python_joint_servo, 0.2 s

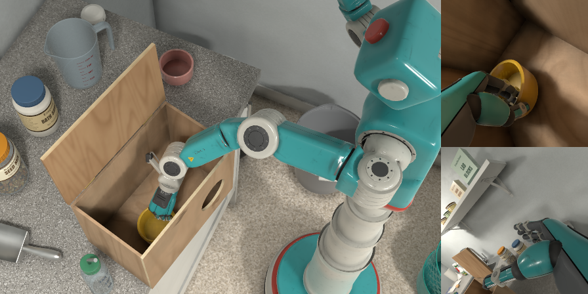R joints 39 33 14 106 86 -63 69, 390 -177 384, 18 97 13, 98 -18 -2, 63, tips 10 -8 81, 14 69 82, 3 70 83, -8 70 80, -19 69 68. L joints 93 -8 140 53 -161 -39 75, 421 263 47, -3 -16 -99, -12 -98 16, 2, tips 10 -23 82, 13 -36 82, 3 -34 82, -8 -33 79, -18 -38 72. Torso joints 485. Camera 90 702 1374, 19 -42 -89, -91 -42 1
right.servo_j([0.673, 0.583, 0.238, 1.849, 1.502, -1.101, 1.204])
right.gripper.move(0.063)
right.move_thumb(0.010, -0.008, 0.081)
right.move_index(0.014, 0.069, 0.082)
right.move_middle(0.003, 0.070, 0.083)
right.move_ring(-0.008, 0.070, 0.080)
right.move_little(-0.019, 0.069, 0.068)
left.servo_j([1.617, -0.139, 2.448, 0.930, -2.809, -0.685, 1.314])
left.gripper.move(0.002)
left.move_thumb(0.010, -0.023, 0.082)
left.move_index(0.013, -0.036, 0.082)
left.move_middle(0.003, -0.034, 0.082)
left.move_ring(-0.008, -0.033, 0.079)
left.move_little(-0.018, -0.038, 0.072)
torso.move(0.485)

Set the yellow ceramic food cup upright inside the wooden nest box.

right.servo_j([0.676, 0.584, 0.237, 1.847, 1.502, -1.102, 1.205])
left.servo_j([1.603, -0.091, 2.512, 0.876, -2.818, -0.709, 1.301])
left.gripper.move(0.000)
left.move_thumb(0.009, -0.037, 0.076)
left.move_index(0.013, -0.030, 0.079)
left.move_middle(0.003, -0.035, 0.082)
left.move_ring(-0.008, -0.033, 0.080)
